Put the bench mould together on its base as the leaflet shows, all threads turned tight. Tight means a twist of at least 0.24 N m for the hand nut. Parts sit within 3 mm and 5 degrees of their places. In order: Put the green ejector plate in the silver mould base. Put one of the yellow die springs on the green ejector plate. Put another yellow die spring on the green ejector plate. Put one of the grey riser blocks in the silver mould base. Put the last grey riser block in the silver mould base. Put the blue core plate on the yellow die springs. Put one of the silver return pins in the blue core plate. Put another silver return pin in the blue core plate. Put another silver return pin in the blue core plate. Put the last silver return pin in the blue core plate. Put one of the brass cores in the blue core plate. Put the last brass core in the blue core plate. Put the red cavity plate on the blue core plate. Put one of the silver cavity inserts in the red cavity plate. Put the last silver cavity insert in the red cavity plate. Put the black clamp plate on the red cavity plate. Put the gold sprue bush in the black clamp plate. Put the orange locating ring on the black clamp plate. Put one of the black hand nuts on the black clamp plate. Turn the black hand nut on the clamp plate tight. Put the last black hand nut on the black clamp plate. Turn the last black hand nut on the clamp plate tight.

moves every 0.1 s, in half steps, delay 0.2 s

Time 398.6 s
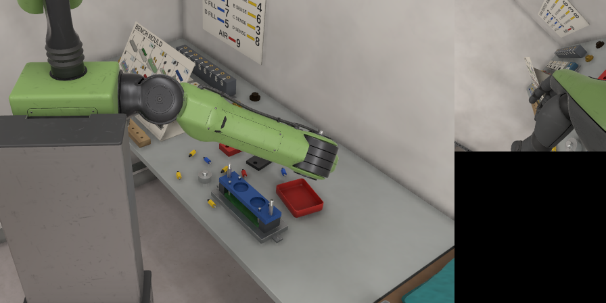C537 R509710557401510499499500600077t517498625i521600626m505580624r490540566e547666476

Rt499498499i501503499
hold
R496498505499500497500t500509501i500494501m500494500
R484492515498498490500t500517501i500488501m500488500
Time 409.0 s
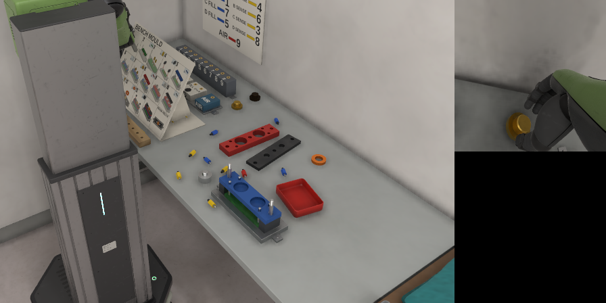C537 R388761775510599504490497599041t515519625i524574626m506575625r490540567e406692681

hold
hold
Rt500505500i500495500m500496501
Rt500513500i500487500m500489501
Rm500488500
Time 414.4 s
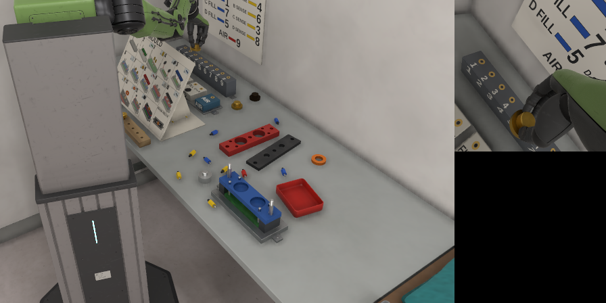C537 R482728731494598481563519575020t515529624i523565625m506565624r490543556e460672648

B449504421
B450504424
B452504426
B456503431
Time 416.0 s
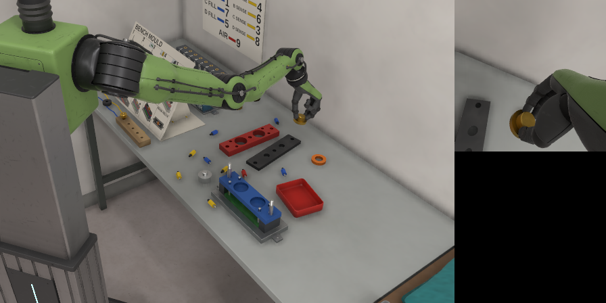C537 R563728611485598488593518531020t515529624i523565625m506564624r490543556e500672551

hold
hold
hold
hold
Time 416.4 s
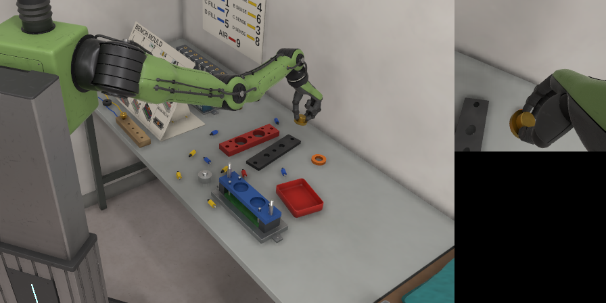C537 R563728610485598488593518531020t515529624i523565625m506564624r490543556e500672551

R497494490498502498500 B500500500
R491490479498504496500
R480490467496506494500
R471490454495508492500
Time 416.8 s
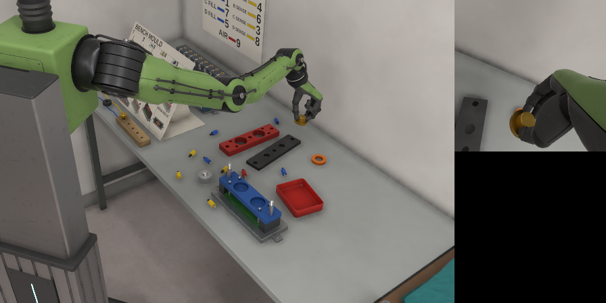C537 R562727607487598487594517529020t515529624i523565625m506564624r490543556e500675548

R466494440495508490500
R461498429495508488500
R455502421497508486500
R454504413497508486500
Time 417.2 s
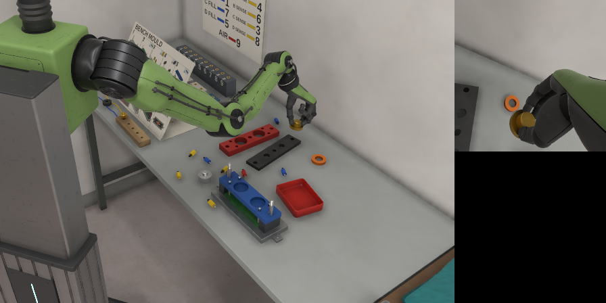C537 R554726593495599485597509523020t515529624i523565625m506564624r490543556e499688533

R450506410497506486500
R448508410497502486500
R448512408499498484500
R450514408501492484500
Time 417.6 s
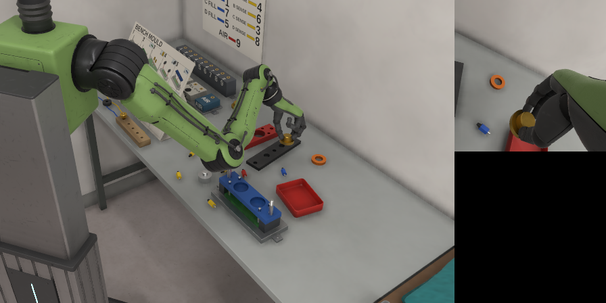C537 R545727576504599484598499520020t515529624i523565625m506564624r490543556e498696509

R454514411505486482500
R460516413507480484500
R461516421507474488500
R463516429506472494500
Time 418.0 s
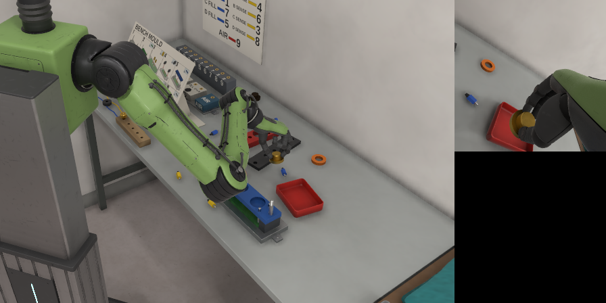C537 R536730556519598489594485530020t515529624i523565625m506564624r490543556e501689480

R462520433504474502500
R464526435499478510500
R470532440495482514500
R476536446493488516500
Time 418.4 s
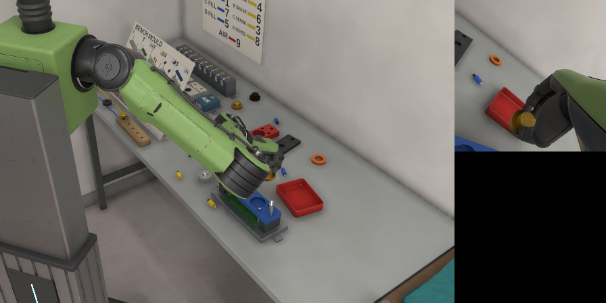C537 R529734541520598495587484547020t515529624i523565625m506564624r490543556e513661465

R483536459493492516500
R490530473497496514500
R495518486499498508500
hold
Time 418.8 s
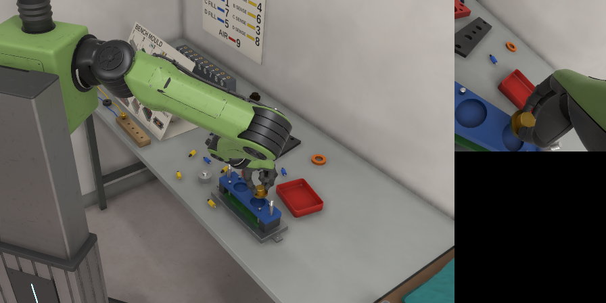C537 R524741533509599493584496554020t515529624i523565625m506564624r490543556e520646470

R498500498
hold
hold
R500504496502504502500
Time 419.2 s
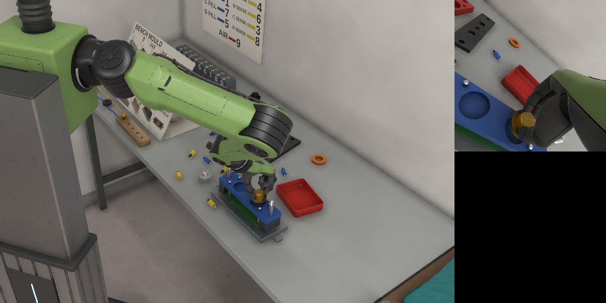C537 R524742532508599493584497554020t515529624i523565625m506564624r490543556e520646470

R498510494506508506500
R498512494506508506500t500518495i499490497m499493498
R498510496504506504500
R500510498
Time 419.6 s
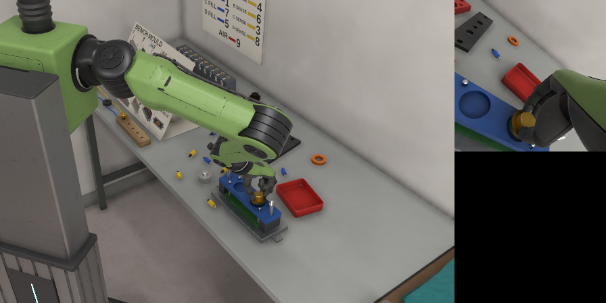C537 R524744531505600495586498550020t515529624i524565625m506564624r490543556e519647468

R500510500
R500512500500498500500
R500512500
R500508502
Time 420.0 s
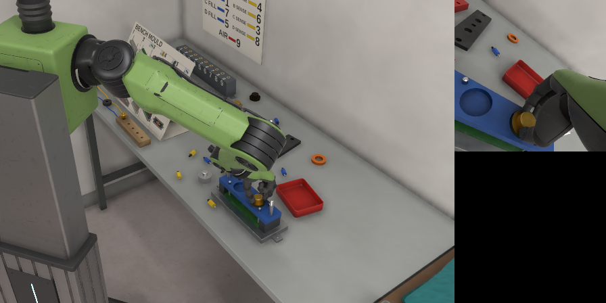C537 R524746531504600496587498550020t514530624i524565625m505564625r490543556e515652464

Rt503517495
hold
hold
R500500500t501509498i499495499m500496499
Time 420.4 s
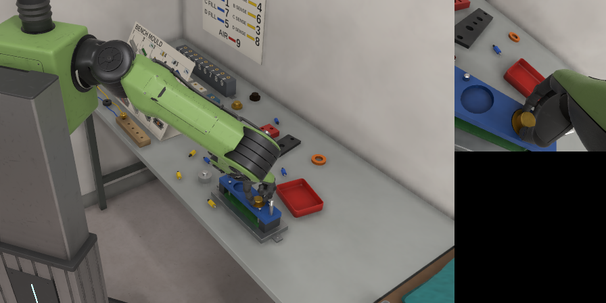C537 R524747531504600496587498550020t514530624i524565625m505564625r490543556e513655462

Rt499500500i500500501m500500501
Rt500499500i500502500m500502500
Rt500497500i500503500m500503500
Rt500497499i500504499m500504499
Rt500493500i500506500m500507500r500499502
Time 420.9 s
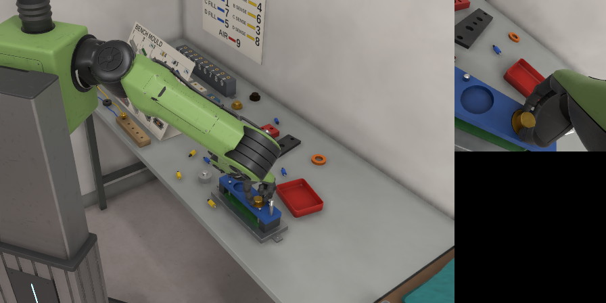C537 R524747531504600496587498550024t514528625i524567626m505566625r490543556e513655462

Rt501493500m501505500r500499505
Rt501496500r500499505
Ri499500500r500499505
Rr500499505
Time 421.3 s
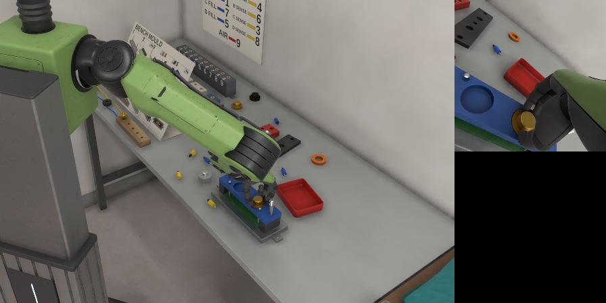C537 R524747531504600496587498550037t515521624i524573626m506572625r490542560e513655462

R500496500r500499505
R502488500500502500500
R502482500500504500500
R500478500500506500500
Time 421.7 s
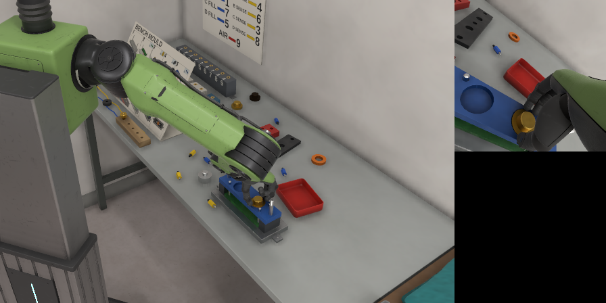C537 R524746531504600496587498549036t515521624i523572626m506573625r490540566e515652464

R497474512502504498500t500498500i500502499m500502500
R492466530506502494500
R491468543510500495500i500502500
R494476552514496497500
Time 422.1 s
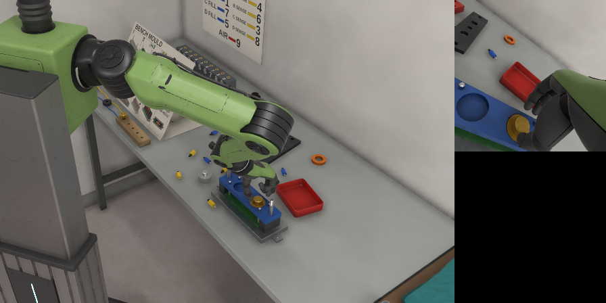C537 R524740534506600499588496547039t515520624i523574625m506574625r490540566e521644472

R497488548512494499500
R499498538508494499500
R500502524506496500500
R501500512
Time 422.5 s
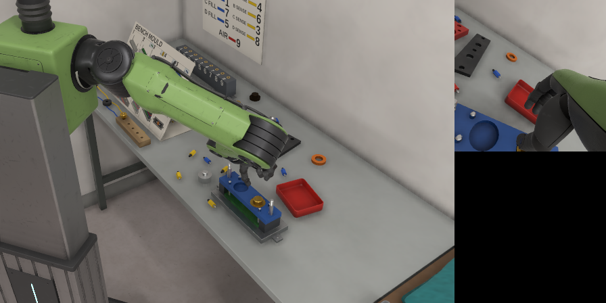C537 R523737543507600507587491549040t515519624i523575625m506574625r490540566e515656465

hold
hold
hold
B504500500
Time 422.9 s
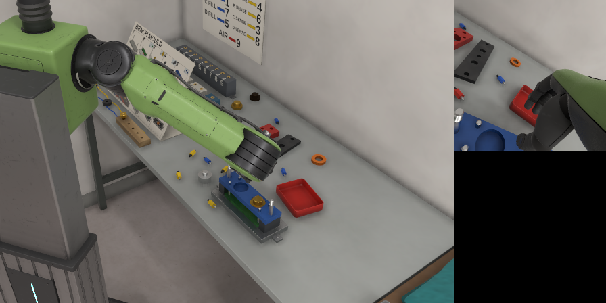C537 R523737545507599509586490550040t515519624i523575625m506574625r490540566e514657465

B515500500
B530500500
B543500499
B552500499
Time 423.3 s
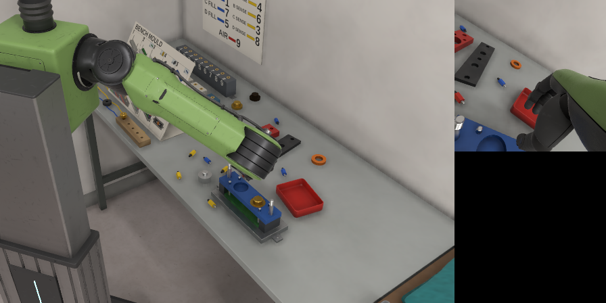C537 R525737554507599509586489550040t515519624i523575625m506574625r490540566e516658471

B556500499
B554500499
B547500499
B535500499
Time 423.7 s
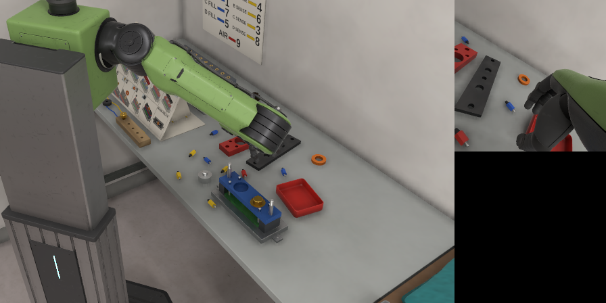C537 R532738575507599509586490550040t515519624i523575625m506574625r490540566e523657493

B520500500
hold
hold
hold
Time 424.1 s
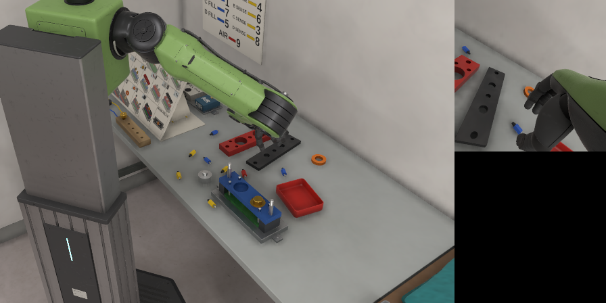C537 R535738584507599508586490550040t515519624i523575625m506574625r490540566e526657503

R500500502
hold
hold
hold
